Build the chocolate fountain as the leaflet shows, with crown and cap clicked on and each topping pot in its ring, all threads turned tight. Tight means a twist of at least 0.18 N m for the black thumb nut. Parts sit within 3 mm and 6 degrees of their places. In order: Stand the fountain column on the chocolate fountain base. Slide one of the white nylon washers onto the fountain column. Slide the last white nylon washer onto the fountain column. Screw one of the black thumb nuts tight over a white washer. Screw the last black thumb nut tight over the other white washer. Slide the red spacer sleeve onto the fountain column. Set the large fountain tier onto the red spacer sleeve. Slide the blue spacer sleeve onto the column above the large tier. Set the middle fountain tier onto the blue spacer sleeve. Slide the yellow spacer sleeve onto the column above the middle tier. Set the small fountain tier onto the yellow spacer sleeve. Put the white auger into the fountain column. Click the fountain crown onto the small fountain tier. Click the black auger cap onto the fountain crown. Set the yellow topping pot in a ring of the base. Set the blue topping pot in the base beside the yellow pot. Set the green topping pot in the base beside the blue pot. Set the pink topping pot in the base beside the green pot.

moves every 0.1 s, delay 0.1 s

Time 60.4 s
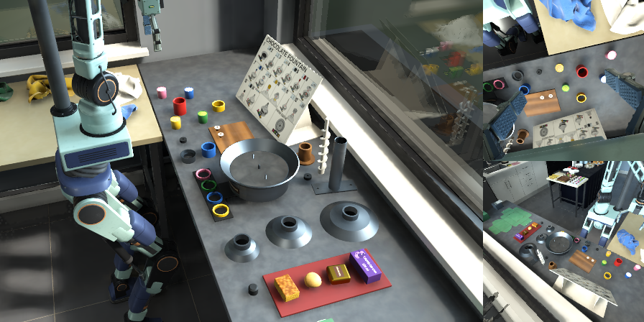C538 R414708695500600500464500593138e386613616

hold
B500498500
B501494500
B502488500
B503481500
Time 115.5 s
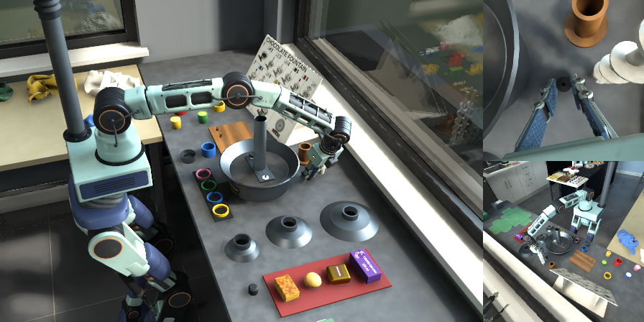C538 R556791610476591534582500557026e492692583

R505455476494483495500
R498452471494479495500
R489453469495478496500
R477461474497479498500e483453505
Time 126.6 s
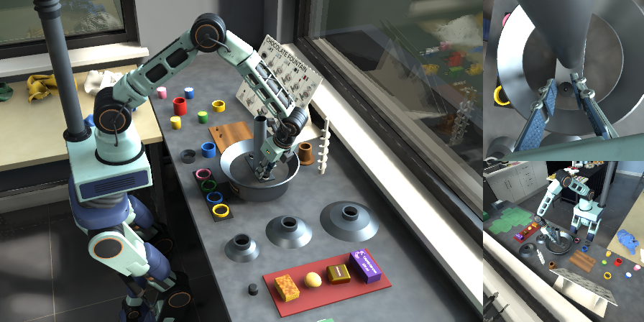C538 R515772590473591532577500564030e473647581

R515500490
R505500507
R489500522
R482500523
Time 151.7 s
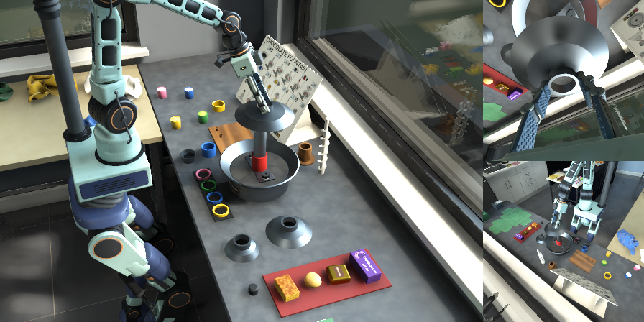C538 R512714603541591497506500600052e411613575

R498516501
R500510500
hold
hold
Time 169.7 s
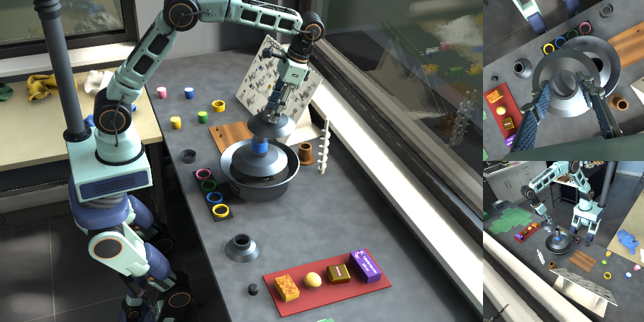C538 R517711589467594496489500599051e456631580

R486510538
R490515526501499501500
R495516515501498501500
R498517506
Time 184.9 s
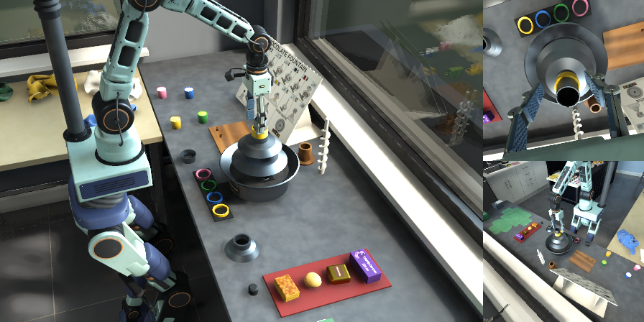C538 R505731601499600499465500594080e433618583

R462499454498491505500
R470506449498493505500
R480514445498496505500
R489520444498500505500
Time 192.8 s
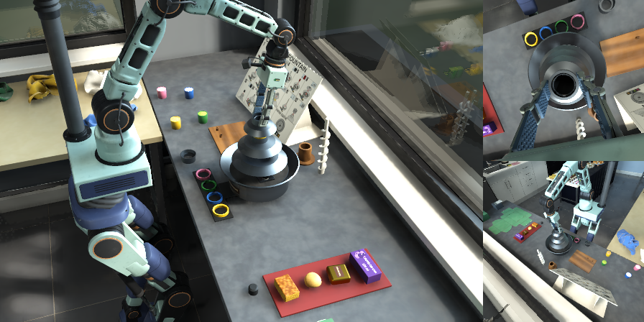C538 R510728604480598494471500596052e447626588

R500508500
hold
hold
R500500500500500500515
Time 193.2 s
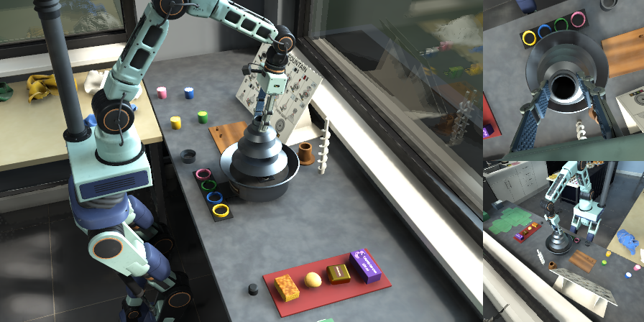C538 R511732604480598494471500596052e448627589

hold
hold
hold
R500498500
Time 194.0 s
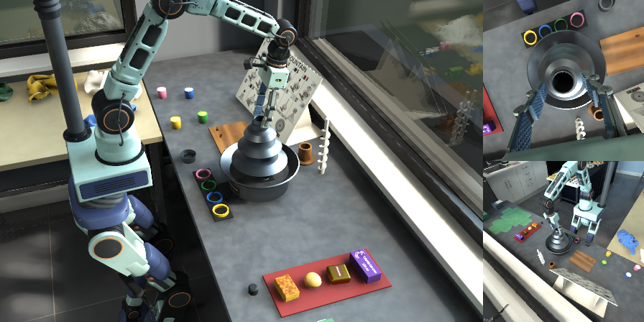C538 R512726605480598494471500596067e448626589

R534477510502500494500
R546478514502500492500
R555485517503500491500
R557494517503500490500
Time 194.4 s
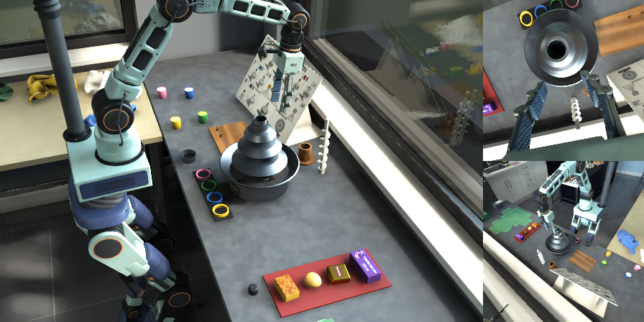C538 R528716610490599497471500596067e452629590

R559503515503500489500
R557511515503501488500
R553519514504501488500
R548524512504500488500
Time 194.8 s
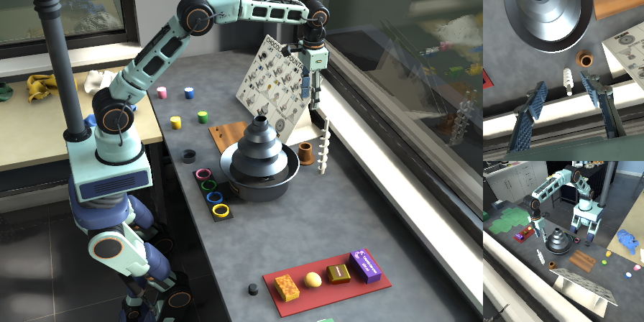C538 R553718617505600501472500596067e464640593

R535524508503499491500
R522520505502500493500
R510511503
R502504501500500498500
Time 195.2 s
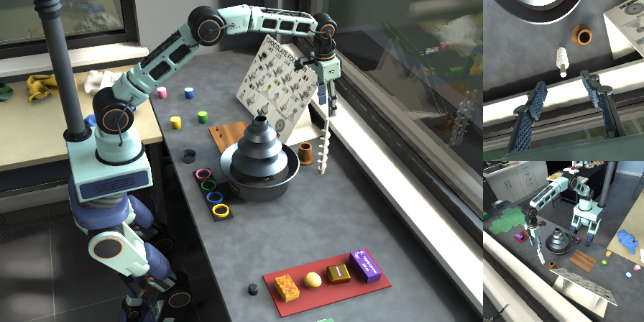C538 R566727620516599505472500596067e471648594

hold
R500500500
R501502500500500500483
R501514500
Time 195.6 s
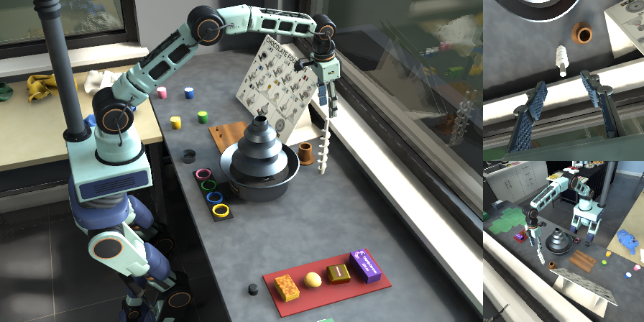C538 R566727620517598505472500596067e471648595

R502527501
R502532501
R502526501e504507505
R501514500e501504504
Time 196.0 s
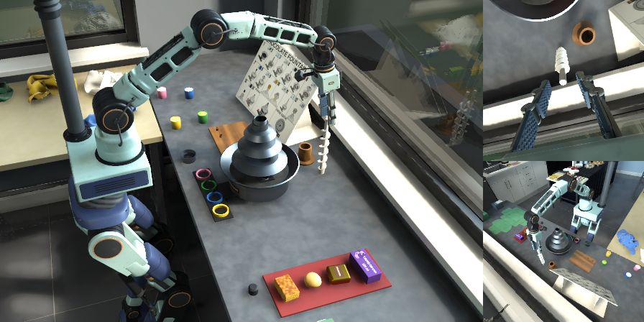C538 R567738620516599505472500596050e473651595

hold
R500500500
hold
R500500500500500500460
R500499500500500500460
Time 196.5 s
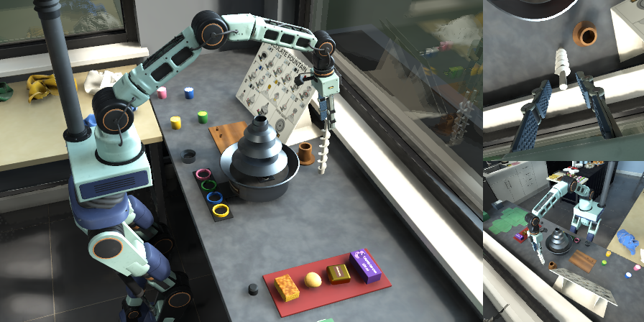C538 R567740620517599505472500596050e473652596

R500499500500500500460
R500500500500500500460
R500500500500500500469
hold
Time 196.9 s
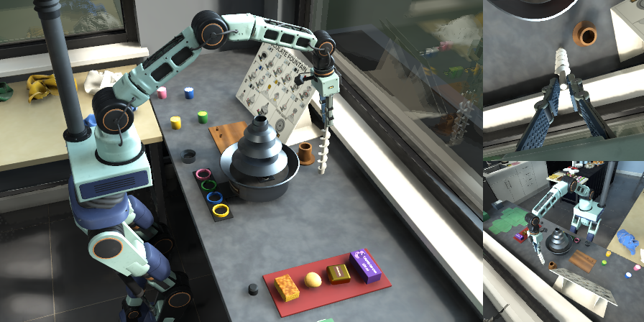C538 R567740620517599505472500596013e473652596

hold
hold
R500498500
R498491500
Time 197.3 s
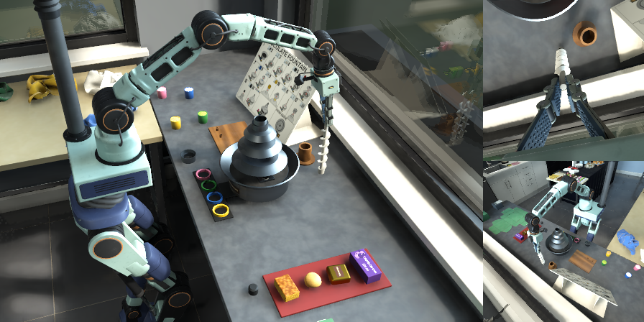C538 R567740620516599505472500596012e473652596

R494480499500500499500
R486465497501501498500
R479452495
R475444494500501499500
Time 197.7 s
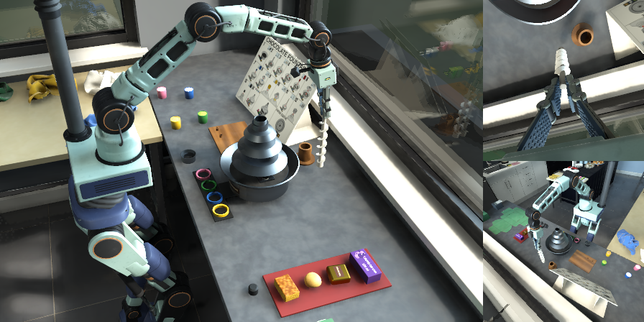C538 R563729620519598506473500596012e469646595

R474445494500501499500
R472445493
R471445492500501500500
R470447493500501500500
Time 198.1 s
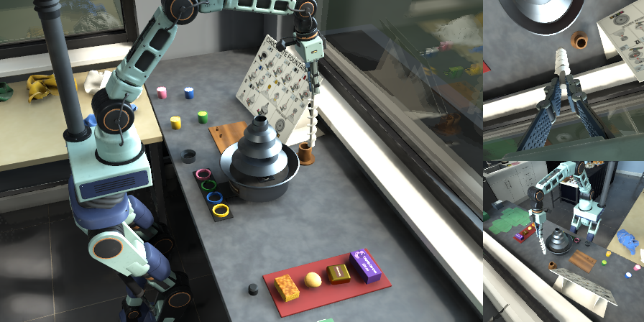C538 R551705616521598506473500596012e454631591

R468448492500501500500
R466449490
R464451490
R460455489
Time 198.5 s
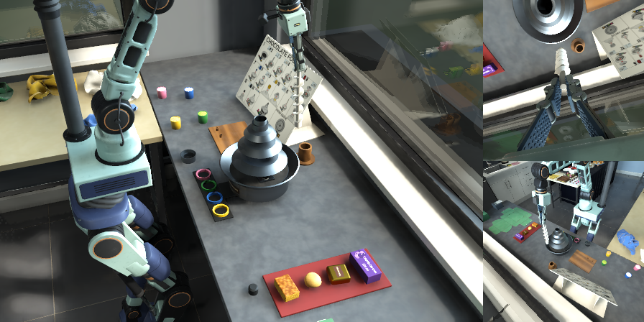C538 R537683613522597506475500597012e440622586

R457460488499499502500
R457472487499498503500
R460485488499498503500
R468498490499498503500
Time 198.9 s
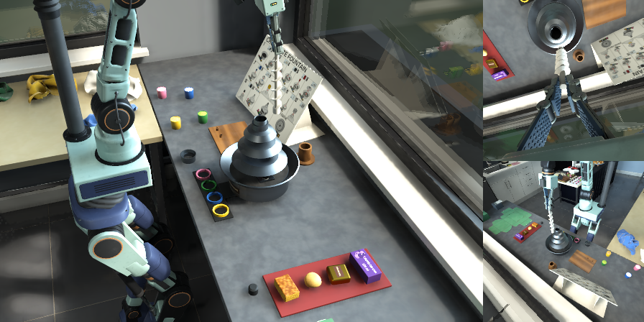C538 R519668607520598505473500596012e424615580

R477506492500498503500
R489506496
R497502498
R500500500
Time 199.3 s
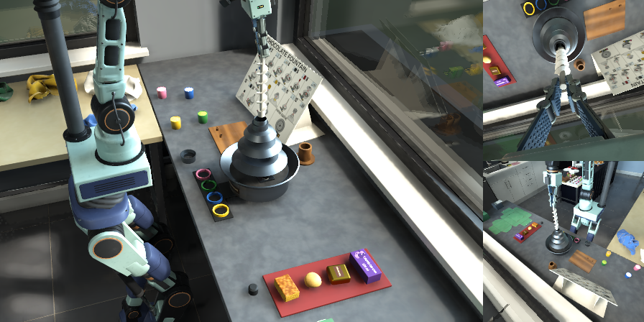C538 R511670604517598506471499596012e416614576

hold
R500501500
R498506498
R496511497
R497514497
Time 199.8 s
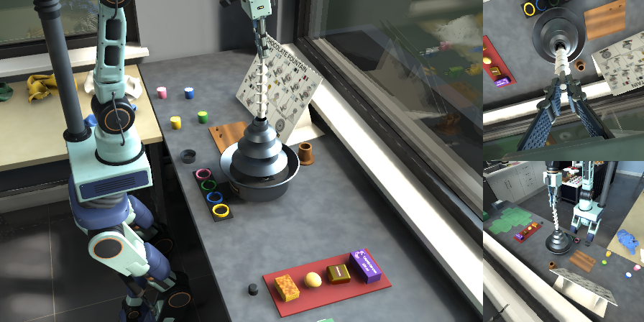C538 R510671604517598506471500596012e416613576

R499516499
R500516500
R500514500
R499508500
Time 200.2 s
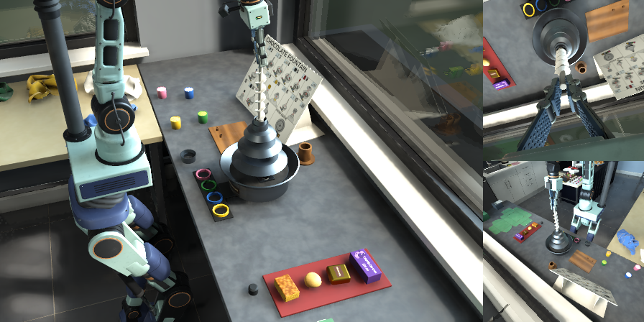C538 R510677603517598506471500596012e414613575

hold
R500500500
hold
R500503500
R500517500
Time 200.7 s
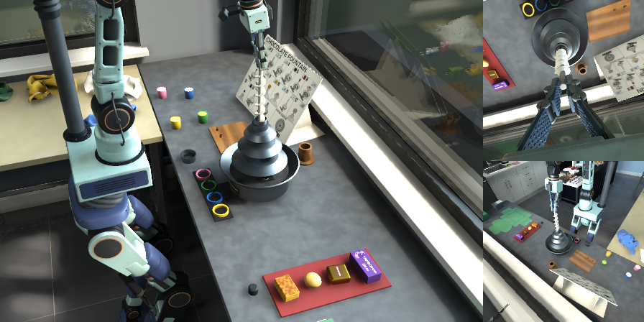C538 R510680603517598506471500596012e414613575

R500533500
R500546500
R499552500
R499553500
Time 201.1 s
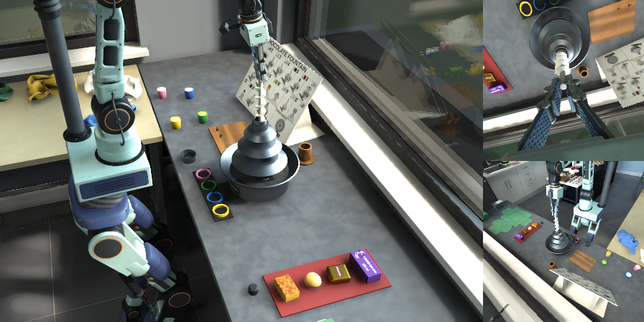C538 R510693603517598506471500596012e415613576

R500552500
R500544499
R499536500
R499526499
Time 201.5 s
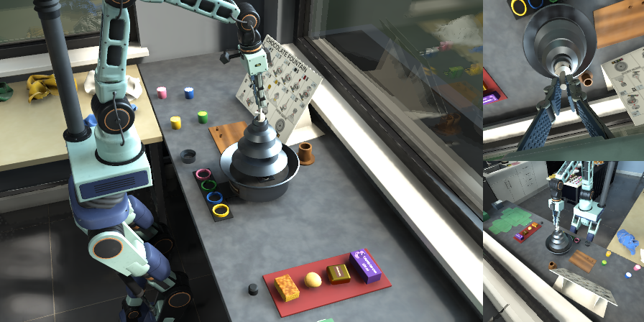C538 R510715604517598506471499596012e420614578

R499520499
R498512498499500501500
R498504498
hold
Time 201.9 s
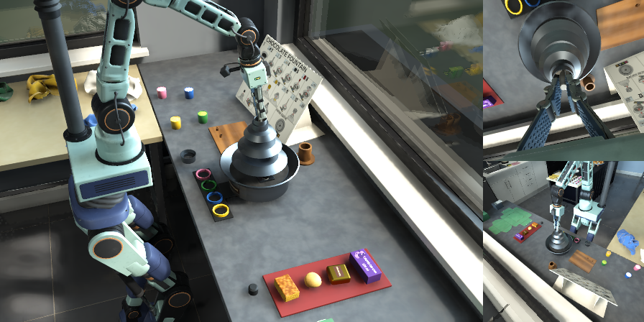C538 R510723604518598506471499596012e423615579

hold
R500500500500500500500
hold
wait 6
R500500500500500500540
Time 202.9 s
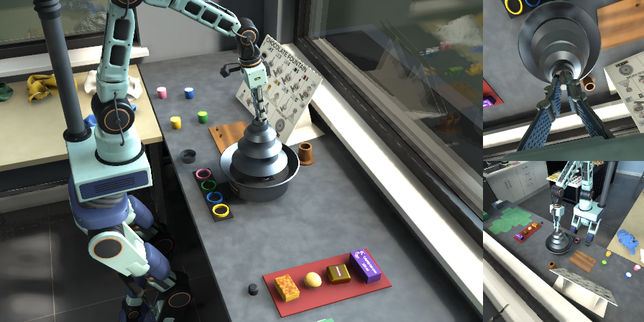C538 R510723604518598506471499596012e423615579

R500500500500500500540
R501500500500500500540
R500499500500500500540
R500499500500500500540
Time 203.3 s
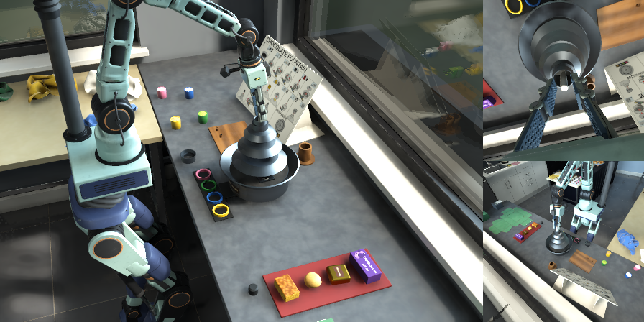C538 R510724604518598506471499596037e423615579

R500499500500500500533
hold
hold
R499498500
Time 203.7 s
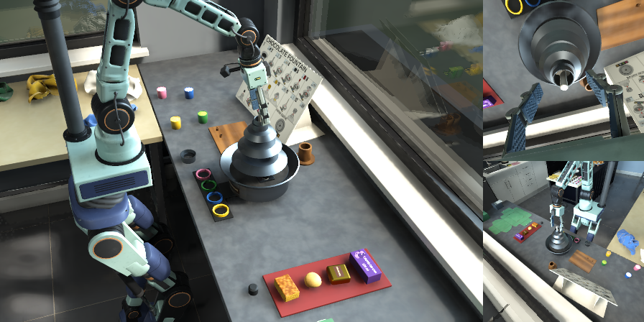C538 R510723604518598506471499596084e423615579

R497488499499500501500
R493478498
R488477501499500503500
R480483506499499505500
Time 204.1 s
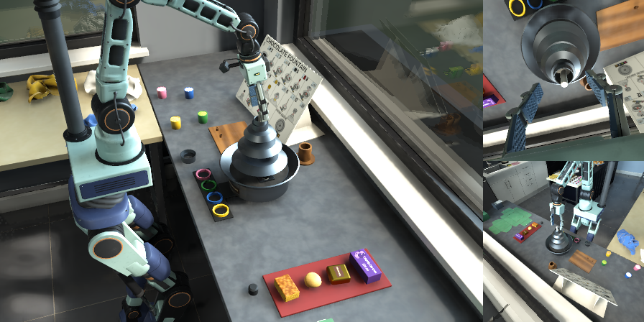C538 R509718603517598505471500596084e420614578

R469491514498499507500
R458500520497499509500
R453513525497498509500
R452525528497498508500
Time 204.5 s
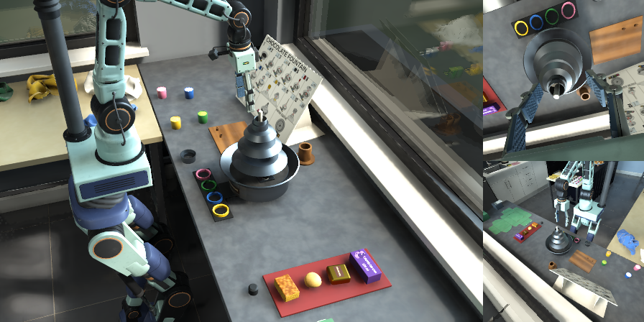C538 R496714608508600502470500595084e415613577

R455534528498499507500
R458541527498499507500
R462544525499499506500
R464547525499499505500
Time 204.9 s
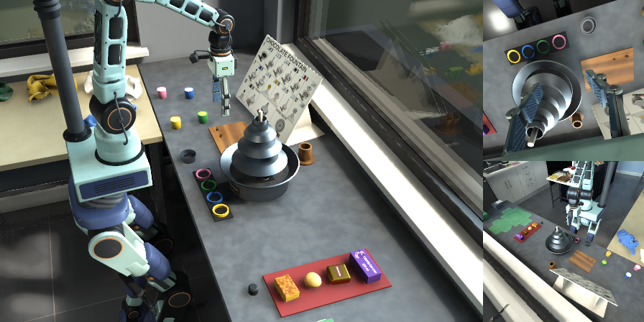C538 R476728620497600498467501595084e416614580

R466549524499500505500
R469550522499500505500
R471551521500500504500
R472553520500501504500
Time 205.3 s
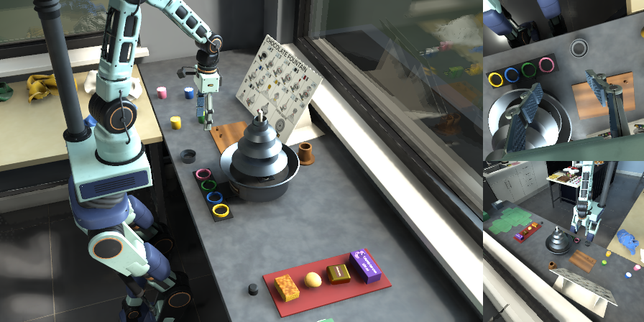C538 R461749630490599495467501594084e425617591

R474552517499502504500
R478549514499502504500
R485537510500502504500
R490526506500501503500
